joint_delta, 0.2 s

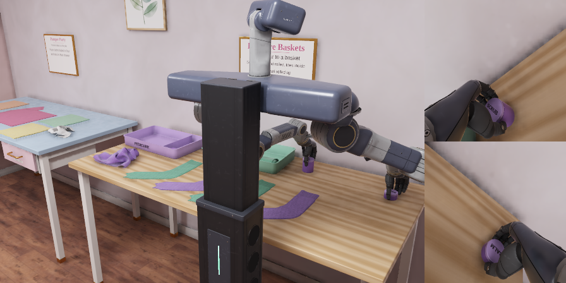R joints 40 66 -94 58 52 -41 32, 655 -266 21, -1 0 -100, 100 0 -1, 47, tips 15 15 125, 21 78 126, 3 77 126, -12 75 121, -27 76 109. L joints -4 51 -11 41 -1 -51 14, 725 123 55, 7 0 -100, -100 0 -7, 50, tips 15 -14 125, 21 -78 125, 4 -79 126, -12 -75 121, -28 -76 109. Torso joints 611. Base. Camera -918 -565 751, 75 58 -32, 61 -79 -2

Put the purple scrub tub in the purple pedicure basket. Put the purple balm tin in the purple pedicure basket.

R500500500500500500500485t501509498i500495499m501498499r500498500l500498500 L500500500500500500500483t501481497i500508499m500503499r500501500l500499500
